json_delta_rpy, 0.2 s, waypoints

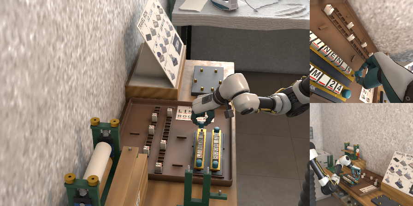R 380 -429 932, -15 -27 -95, 86 -51 0, 6, tips 15 33 124, 15 63 125, 7 45 63, -10 42 56, -22 41 51. Base. Camera 1065 734 1874, -33 -77 -54, -92 40 -1

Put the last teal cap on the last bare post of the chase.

{"arm": {"position": {"x": -4.7, "y": -0.5, "z": -5.9}, "rotation": {"roll": 0.2, "pitch": 0.3, "yaw": -0.2}, "grip": 0.00, "thumb": {"thumb_x": 1.4, "thumb_y": 10.1, "thumb_z": -3.4}, "index": {"index_x": 2.0, "index_y": -10.0, "index_z": -2.8}, "middle": {"middle_x": 0.0, "middle_y": 0.0, "middle_z": -0.1}, "ring": {"ring_x": -0.2, "ring_y": 0.3, "ring_z": -0.4}, "little": {"little_x": 0.6, "little_y": -0.5, "little_z": 0.4}}, "base": {"forward": -0.4, "left": 0.2, "turn_left": 0.0}}
